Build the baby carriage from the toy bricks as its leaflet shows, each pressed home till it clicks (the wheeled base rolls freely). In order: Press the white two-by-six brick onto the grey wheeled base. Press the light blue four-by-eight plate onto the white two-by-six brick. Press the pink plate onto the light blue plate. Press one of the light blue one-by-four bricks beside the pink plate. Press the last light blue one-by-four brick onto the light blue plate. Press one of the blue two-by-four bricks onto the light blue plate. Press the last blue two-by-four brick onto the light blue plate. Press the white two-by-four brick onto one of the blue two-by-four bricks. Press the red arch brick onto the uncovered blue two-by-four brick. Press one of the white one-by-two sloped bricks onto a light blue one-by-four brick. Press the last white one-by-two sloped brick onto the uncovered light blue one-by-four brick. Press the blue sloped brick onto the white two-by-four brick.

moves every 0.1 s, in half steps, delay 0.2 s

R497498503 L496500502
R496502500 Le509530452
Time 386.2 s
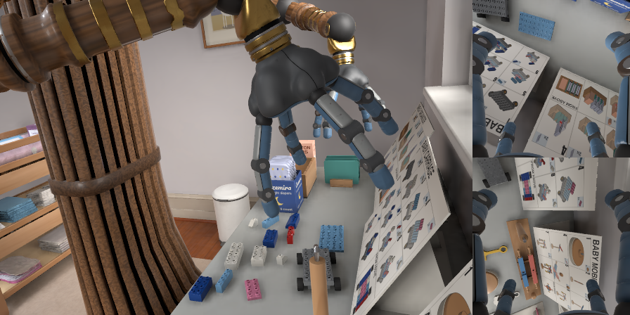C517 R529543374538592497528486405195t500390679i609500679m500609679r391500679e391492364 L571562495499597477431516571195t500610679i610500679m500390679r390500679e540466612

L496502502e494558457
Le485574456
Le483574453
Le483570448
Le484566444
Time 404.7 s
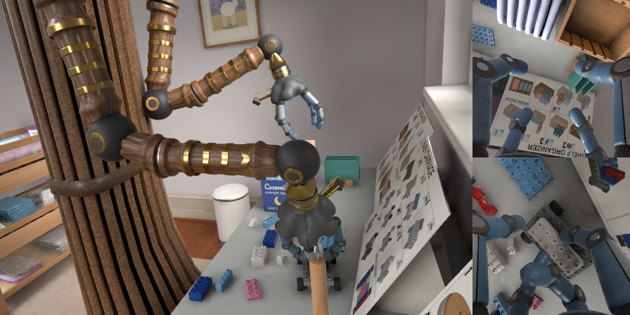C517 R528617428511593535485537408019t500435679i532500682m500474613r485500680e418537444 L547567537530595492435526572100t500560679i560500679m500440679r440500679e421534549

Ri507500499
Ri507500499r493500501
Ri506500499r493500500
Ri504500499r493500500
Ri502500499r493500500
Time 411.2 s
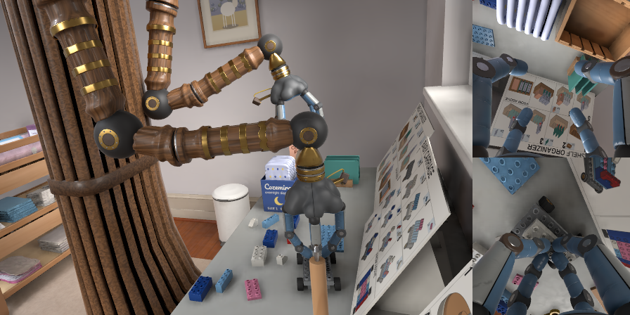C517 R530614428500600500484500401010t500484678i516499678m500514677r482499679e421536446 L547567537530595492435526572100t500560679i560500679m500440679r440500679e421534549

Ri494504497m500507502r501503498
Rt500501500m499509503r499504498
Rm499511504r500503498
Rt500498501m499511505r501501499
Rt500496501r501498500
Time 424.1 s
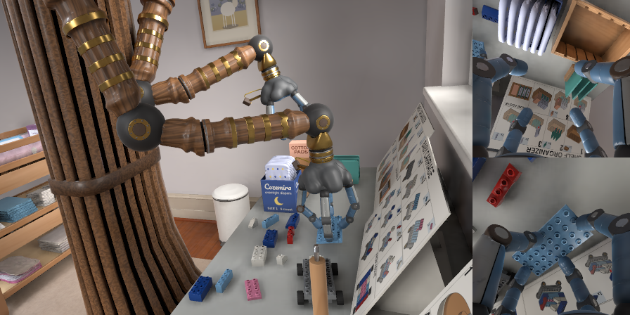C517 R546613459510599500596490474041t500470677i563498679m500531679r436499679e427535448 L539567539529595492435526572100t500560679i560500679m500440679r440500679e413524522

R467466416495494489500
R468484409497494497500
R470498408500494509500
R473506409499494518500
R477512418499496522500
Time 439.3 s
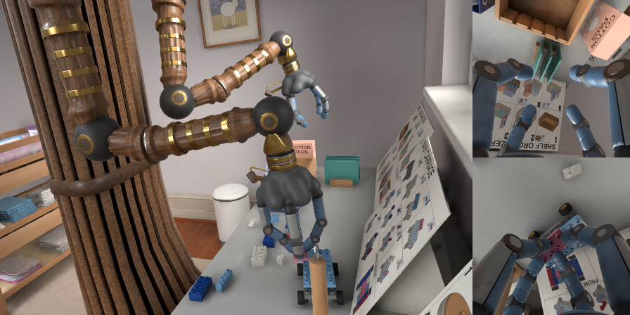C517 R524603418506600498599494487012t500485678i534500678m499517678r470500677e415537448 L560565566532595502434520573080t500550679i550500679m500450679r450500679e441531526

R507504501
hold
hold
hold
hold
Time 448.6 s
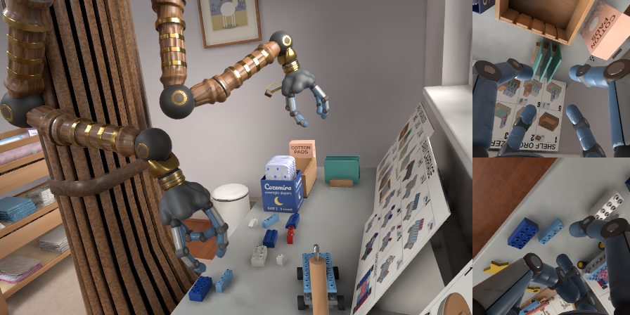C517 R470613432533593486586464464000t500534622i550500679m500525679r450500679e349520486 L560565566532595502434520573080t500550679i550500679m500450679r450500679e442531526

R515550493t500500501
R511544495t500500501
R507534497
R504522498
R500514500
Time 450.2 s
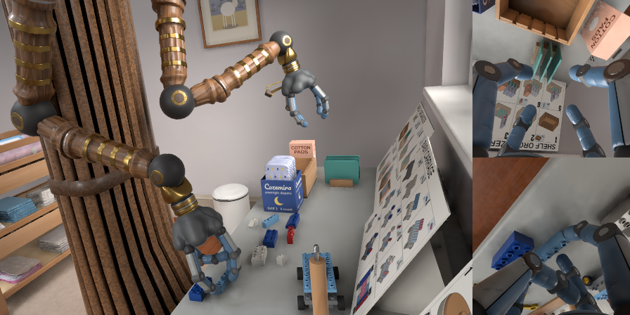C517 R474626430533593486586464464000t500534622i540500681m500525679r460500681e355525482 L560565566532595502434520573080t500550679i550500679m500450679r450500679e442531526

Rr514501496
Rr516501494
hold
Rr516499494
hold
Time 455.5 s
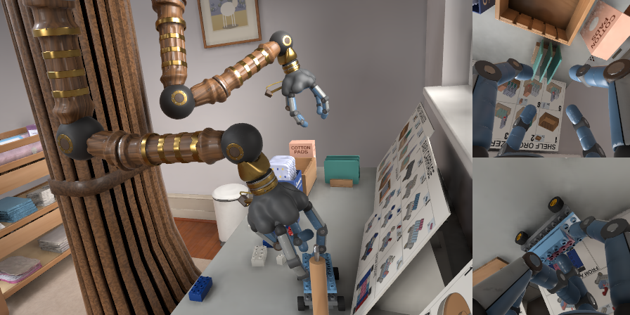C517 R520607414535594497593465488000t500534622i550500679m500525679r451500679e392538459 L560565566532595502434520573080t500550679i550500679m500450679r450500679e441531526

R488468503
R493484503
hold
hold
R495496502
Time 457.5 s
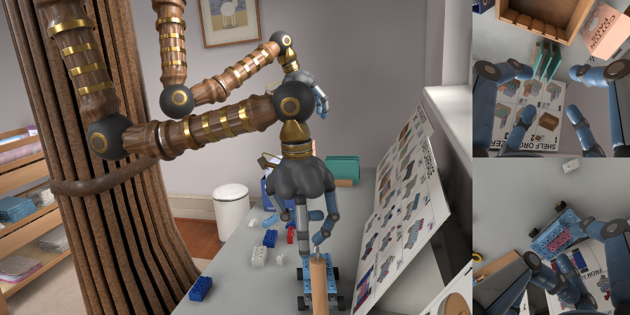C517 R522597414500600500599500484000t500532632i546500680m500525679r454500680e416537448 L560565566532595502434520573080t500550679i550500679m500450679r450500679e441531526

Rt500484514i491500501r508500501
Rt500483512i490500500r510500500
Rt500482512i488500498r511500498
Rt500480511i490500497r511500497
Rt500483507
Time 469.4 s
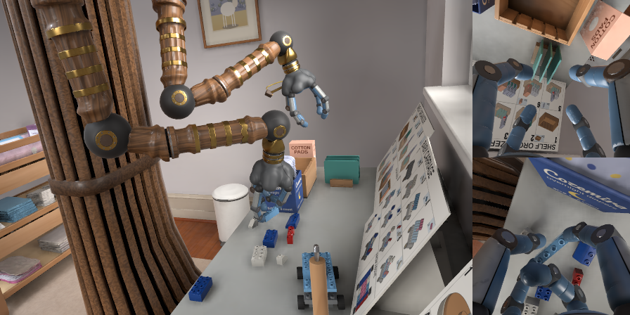C517 R511614490492597522573521435000t500475679i538500681m500474614r460500681e406538457 L560565567532595502434520573080t500550679i550500679m500450679r450500679e441531526

R526462396484478470500
R529472393482478475500
R531476392481478482500
R533478389483478492500
R536480390488478503500
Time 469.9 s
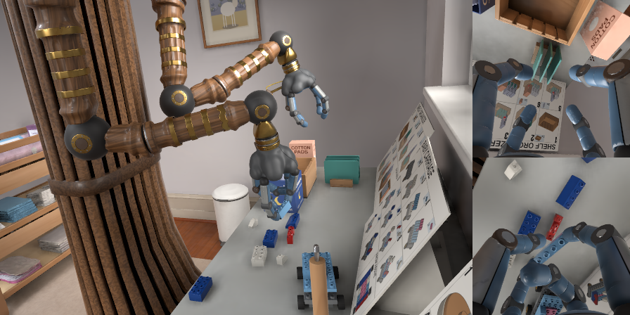C517 R519602463514598510586493450000t500475679i538500681m500474614r460500681e398538458 L560565567532595502434520573080t500550679i550500679m500450679r450500679e441531526

R536484390491476515500
R534494390496476526500
R535504392501476532500
R532514405505478535500
R528522415506482532500e670438411
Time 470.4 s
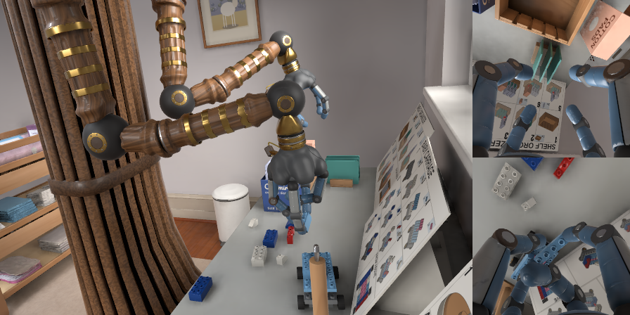C517 R528598433501600506596501471000t500475679i538500681m500474614r460500681e422536447 L560565567532595502434520573080t500550679i550500679m500450679r450500679e441531526

R519524435505486526500
R515514450504488518500
R512504473501492508500
R508498488499496503500
R507494497
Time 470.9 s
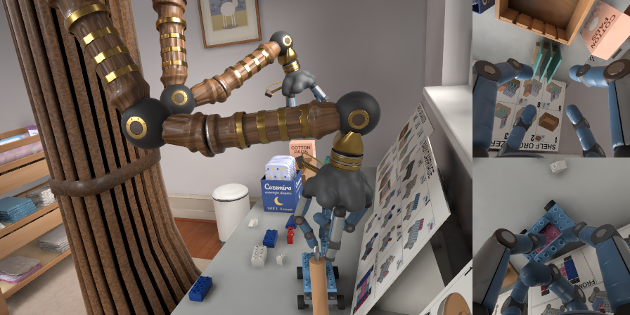C517 R534603413475596510596526487000t500475679i538500681m500474614r460500681e444528434 L560565566532595502434520573080t500550679i550500679m500450679r450500679e441531526

hold
L502500499
hold
hold
hold
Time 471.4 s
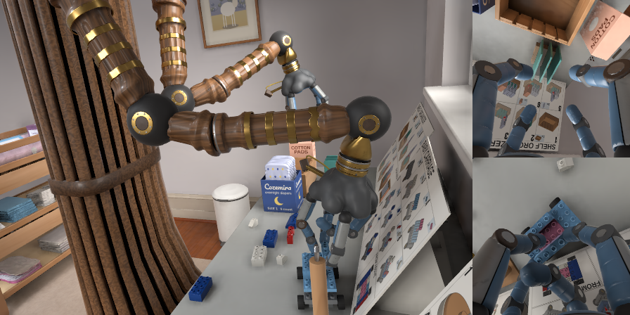C517 R534604413473596510595528487000t500475679i538500681m500474614r460500681e445527434 L560565567532595502434520573080t500550679i550500679m500450679r450500679e441531526

hold
R514484498
R517482499
hold
R513486499
hold
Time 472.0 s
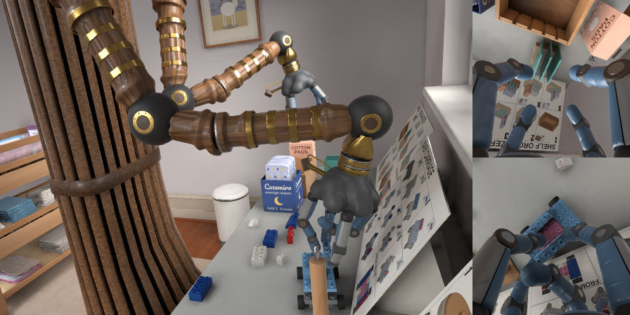C517 R534603413473596510595528487000t500475679i538500681m500474614r460500681e445527434 L560565567532595502434520573080t500550679i550500679m500450679r450500679e441531526

hold
R515498500
R520510500499498492500
R517510499
R513506499
R511498500
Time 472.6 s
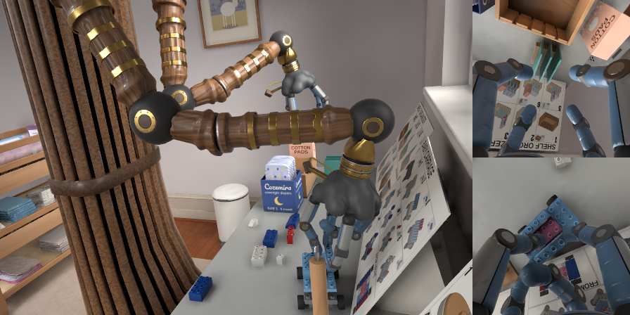C517 R536607413473596510595528488000t500475679i538500681m500474614r460500681e446526433 L560565567532595502434520573080t500550679i550500679m500450679r450500679e441531526

R513490499
R515488500
R517488499
hold
hold
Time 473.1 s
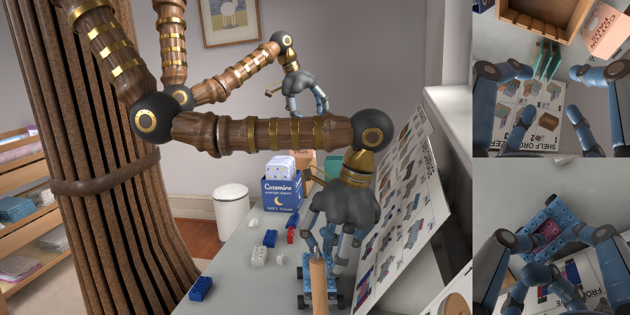C517 R535610413473596510595528488000t500475679i538500681m500474614r460500681e447526433 L560565567532595502434520573080t500550679i550500679m500450679r450500679e441531526

Ri510500500r490500500
Ri508500499r491500500
Ri507500499r491500500
Ri508500500r489500500
Ri504500501r489500501
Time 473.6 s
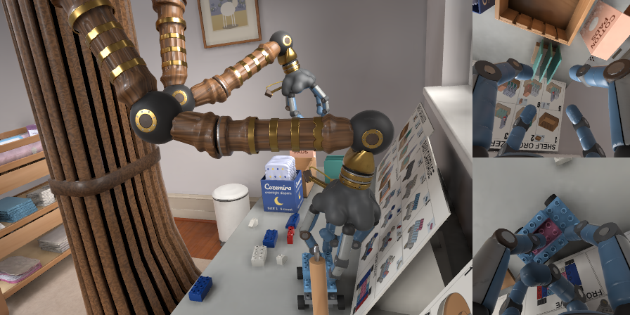C517 R535610413473596510595528487000t500475679i544500680m500474614r454499681e447526433 L560565567531595502434520573080t500550679i550500679m500450679r450500679e441531526

Ri502500501r492500502
R519480498r500500502
Rr507500502
Rr507500502
Rr508500502
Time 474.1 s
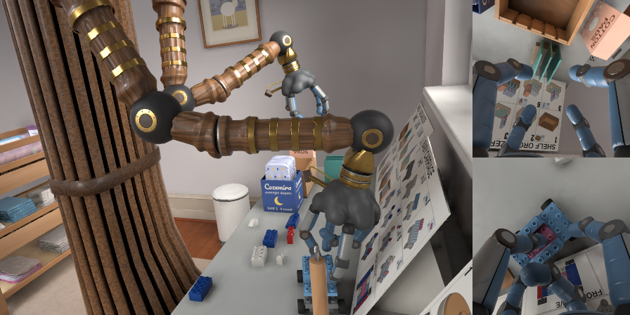C517 R535610413472596509595529487000t500475679i549500681m500474614r448500681e447526433 L560565567532595502434520573080t500550679i550500679m500450679r450500679e441531526

Rr505499501
Rr499499501
Rr491499500
Rr492499499
R521474497r493499498
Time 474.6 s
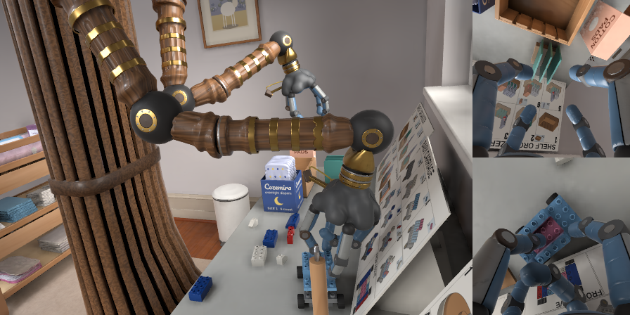C517 R535610413472596509595529488000t500475679i549500681m500474614r460500682e447526433 L560565567531595502434520573080t500550679i550500679m500450679r450500679e441531526

R523464497r491499499
R524448496r495500500
R526436495i501500499r499501500
R526436495r501501499
R526442495i501500499
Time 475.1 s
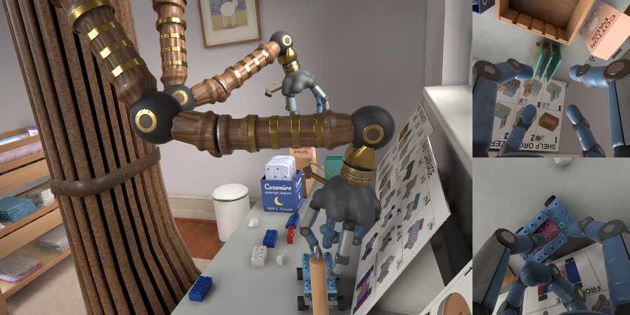C517 R536606413473596510595528487000t500475679i549500681m500474614r449499680e447526433 L560565566531595502434520573080t500550679i550500679m500450679r450500679e441531526

R522456495
hold
hold
hold
hold
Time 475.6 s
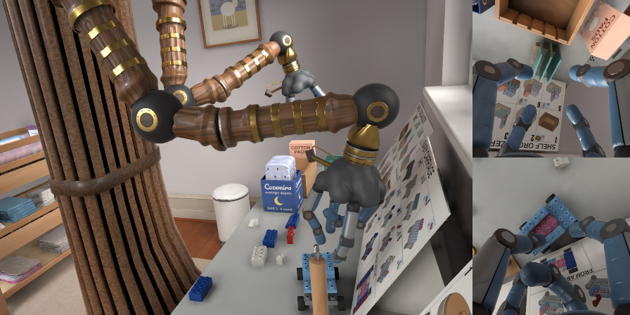C517 R537599412473596510595528488000t500475679i549500679m500474614r450500679e448526433 L560565567531595502434520573080t500550679i550500679m500450679r450500679e441531526

hold
hold
R511486500
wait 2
R513478499
R511472500
R503476501497500488500
R493484503494500481500
R486490504490502474500
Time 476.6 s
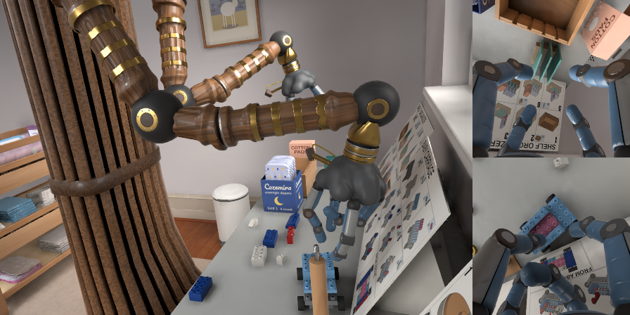C517 R537597412474596509596527487000t500475679i549500679m500474614r450500679e446527433 L560565567531595502434520573080t500550679i550500679m500450679r450500679e441531526

R485494505488502468500
R485504507490500472500
R485514507492500482500
R491512504496500491500
hold
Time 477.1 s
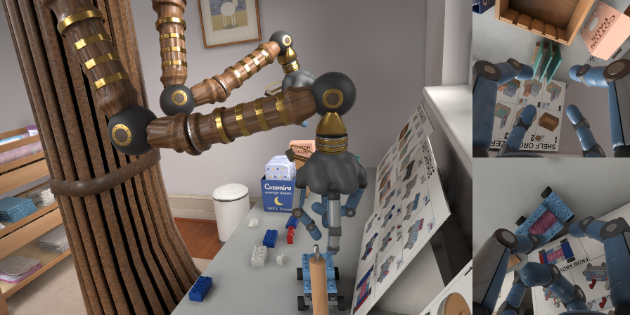C517 R535595413498600501599503485000t500475679i549500679m500474614r450500679e428534441 L560565567532595502434520573080t500550679i550500679m500450679r450500679e441531526

hold
hold
hold
hold
R496504502
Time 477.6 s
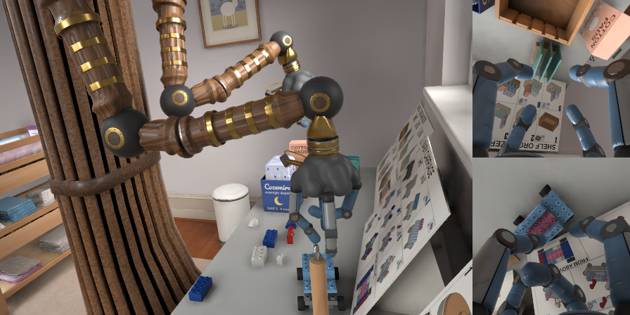C517 R534596413500600500599500485000t500475679i549500679m500474614r450500679e427534442 L560565567531595502434520573080t500550679i550500679m500450679r450500679e441531526

R495506502
hold
hold
Ri498500500m500500505
Ri493500502m500505513r507500502
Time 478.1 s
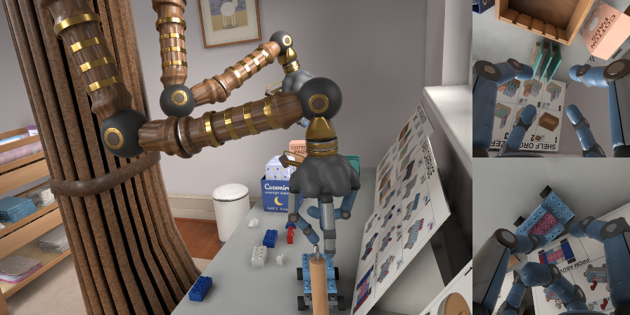C517 R534597413500600500599500485000t500475679i549500679m500474614r450500679e426535442 L560565566532595502434520573080t500550679i550500679m500450679r450500679e441531526

Ri493500502m500505514
Ri493500502m500506514r507500502
Ri491500500m500507513r508500501
Ri490500499m500508513r510500500
Ri489500498m500509513r511500499
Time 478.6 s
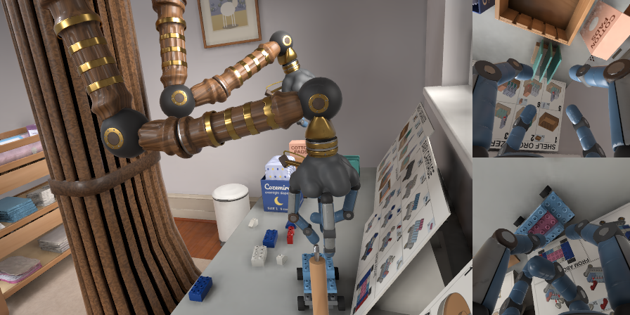C517 R534597413500600500599500485000t500475679i540500682m500481632r458500682e426535442 L560565567532595502434520573080t500550679i550500679m500450679r450500679e441531526

Ri489500498m500509513r512500498
Ri491500498m500510512r510500497
Rm500511512
Rm500512511
Rm500512511
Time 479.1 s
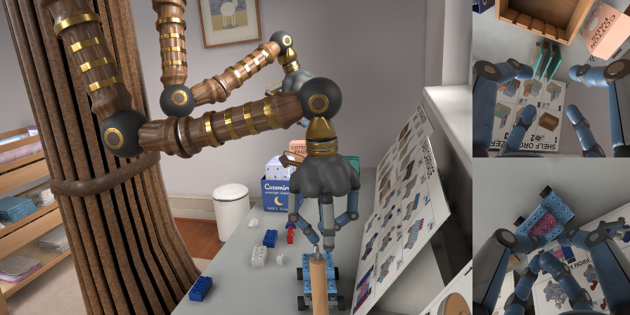C517 R534597413500600500599500485000t500475679i526500679m500495652r474500679e426535442 L560565567532595502434520573080t500550679i550500679m500450679r450500679e441531526

Rm500513510
Rm500511509
R498504501m500508507
R497504499m500506505
R497502497m500505505
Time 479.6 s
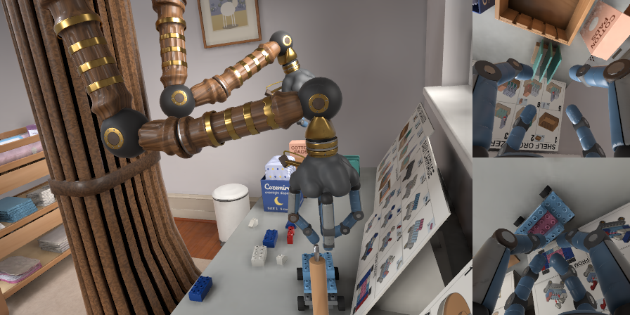C517 R534597413500600500599500485018t500475679i525500679m500513668r474500679e426535442 L560565567532595502434520573080t500550679i550500679m500450679r450500679e441531526

R497502497m500505504
R497510499m500504504
R498518501m500504504
R498522501m500504504
R498522501m500504504
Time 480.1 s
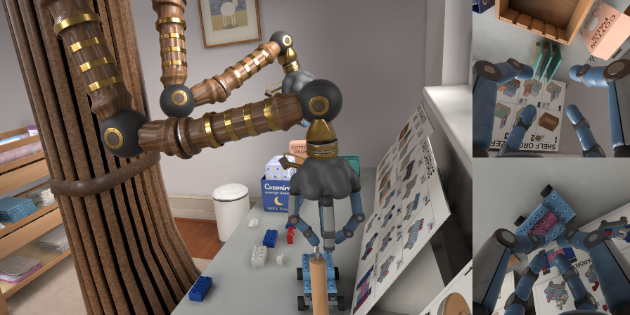C517 R534599412500600500599500485026t500475679i525500679m500520675r474500679e426535442 L560565567532595502434520573080t500550679i550500679m500450679r450500679e441531526

R498520501
R497520503
R497520503
R498522501
R498518501
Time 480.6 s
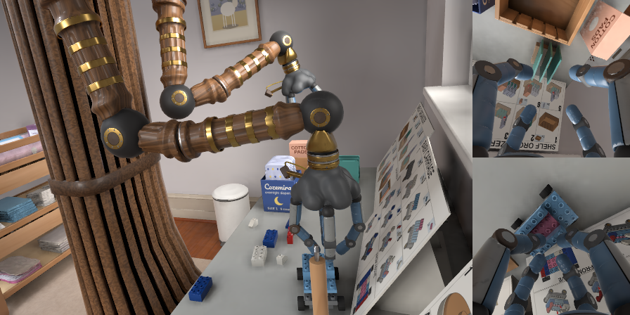C517 R534604412500600500599500485030t500475679i525500679m500525679r474500679e426535442 L560565567532595502434520573080t500550679i550500679m500450679r450500679e441531526

R498516501
R496518502
R496522502r501501501
Ri502501502
R496516502i503501503r499502503
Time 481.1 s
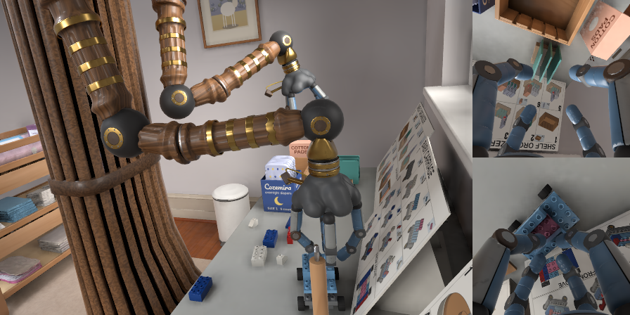C517 R534607412500600500599500485030t500475679i523500678m500525679r477500678e427534442 L560565567532595502434520573080t500550679i550500679m500450679r450500679e441531526

Ri508502504r496501503
R496510502i512502506r493501504
R496502502i516503506r490500503
R496494502
R496496502i503499501r498499499
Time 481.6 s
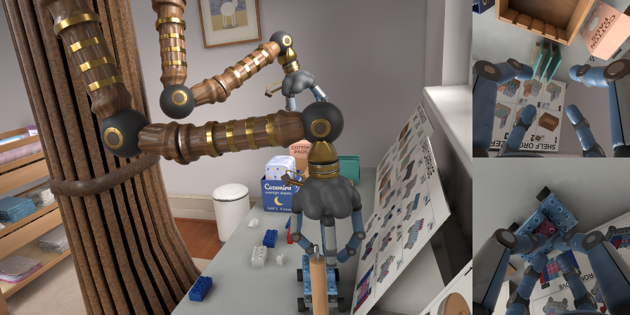C517 R534607412500600500599500485030t500475679i523501678m500525679r476501680e427535442 L560565567532595502434520573080t500550679i550500679m500450679r450500679e441531526

Rr503499498
Ri493498498r505499498
Rr502500499
R495500502499500498500t500497500i501500500m500503500r498500500
R484492503498500496500t500492500i508500500m500509500r492500500
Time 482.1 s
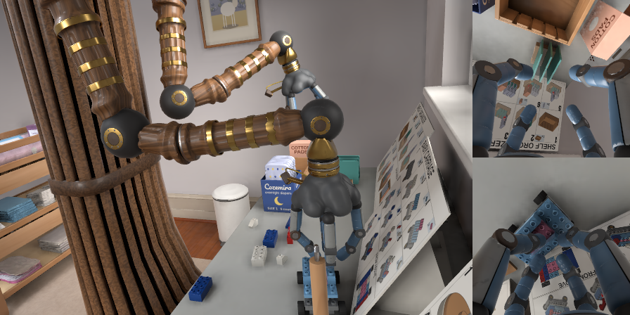C517 R534606412500600500599500485030t500475679i525500679m500525679r475500679e426535442 L560565567532595502434520573080t500550679i550500679m500450679r450500679e441531526

R468484506499502494500t500487500i513500499m500514500r487500500
R442482513498504490500t500484500i517500500m500517500r483500500
R419486519495506485500t500485500i516500500m500516500r484500500
R404494521494506483500m500510500
R398500522494506481500
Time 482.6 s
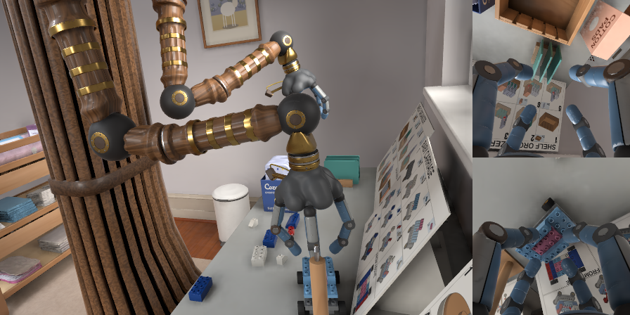C517 R523602414508600498598492482067t500457679i543500679m500543679r457500679e411538450 L560565566531595502434520573080t500550679i550500679m500450679r450500679e441531526

R394506523494506483500
R388512524493506485500
R383514524494508487500
R380516525495508489500
R382516526497508493500
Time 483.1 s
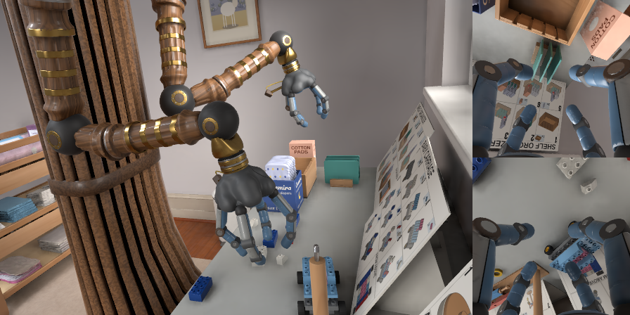C517 R494601420523597492594476476076t500452679i548500679m500548679r452500679e376534471 L560565566531595502434520573080t500550679i550500679m500450679r450500679e442531526

R390516523499508498500e448482512
R397516520500506500500e460484503
R407514517498506501500e471486509
R418514517498506501500
R438510514
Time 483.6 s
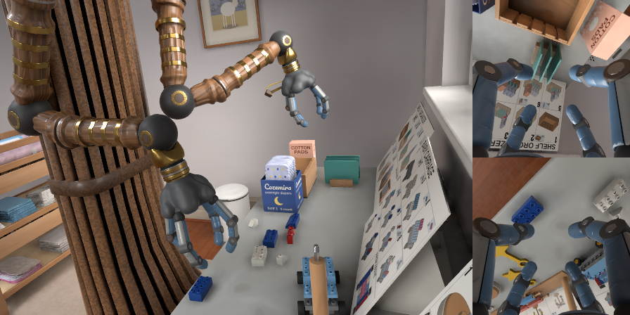C517 R466604425525596489592472471076t500452679i548500679m500548679r452500679e350522484 L560565566532595502434520573080t500550679i550500679m500450679r450500679e442531526

R460508509500502500500
R481506506
hold
hold
hold
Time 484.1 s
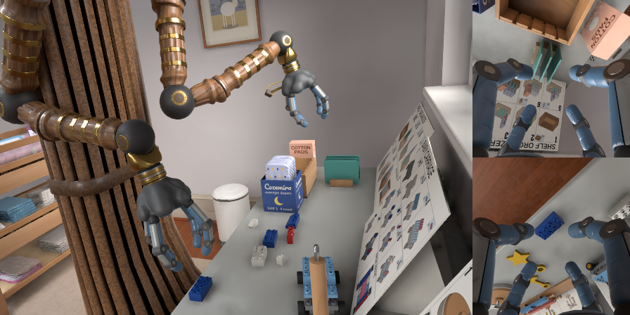C517 R457605427525596488591472469076t500452679i548500679m500548679r452500679e343517488 L560565566532595502434520573080t500550679i550500679m500450679r450500679e442531526

R504516498504500509500
R512528492509500520500
R517538490513500525500
R517546490514500527500
R516550493512500523500
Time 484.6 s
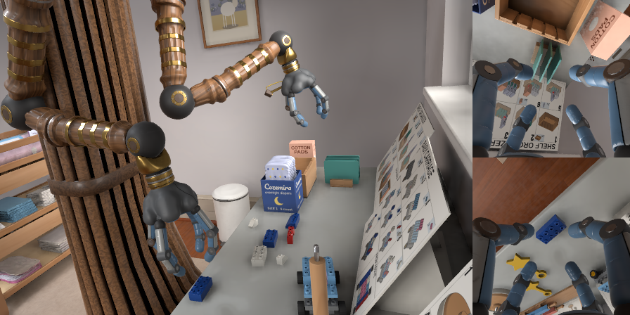C517 R459610426514599493594485468076t500452679i548500679m500548679r452500679e353524482 L560565567532595502434520573080t500550679i550500679m500450679r450500679e442531526

R511550495508500518500
R504544498
R498536501
R496524502
R496514502
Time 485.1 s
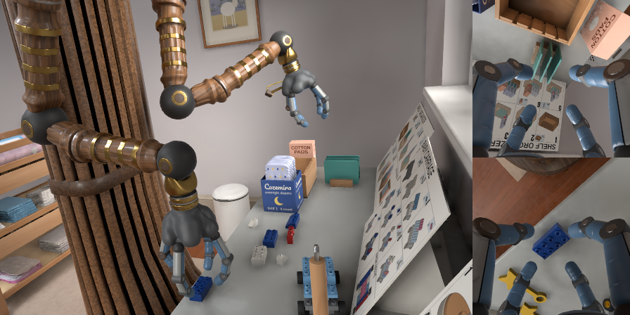C517 R462622425500600500595500467076t500452679i548500679m500548679r452500679e365530476 L560565566532595502434520573080t500550679i550500679m500450679r450500679e442531526

R496508502
hold
hold
Rt500503500i497500500m500497500r502500500
Rt500505500i495500500m500495500r505500500
Rt500505500i495500500m500495500
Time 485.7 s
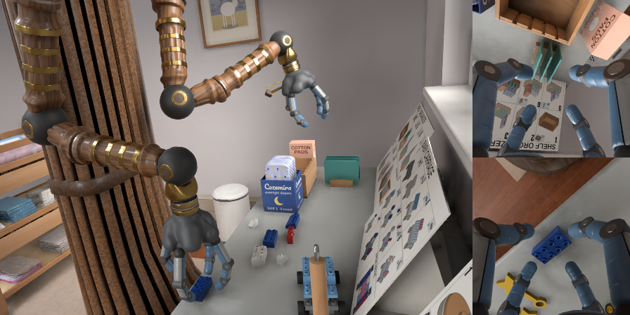C517 R461624425500600500595499467075t500453679i547500679m500547679r452500679e365530475 L560565566532595502434520573080t500550679i550500679m500450679r450500679e442531526

Rt500505500i495500500m500495500r505500500
Rt500505500i495500500m500495500r505500500
Rt500505500i495500500m500495500r505500500
Rt500505500i495500500m500495500r505500500
Rt500505500i495500500m500495500r505500500
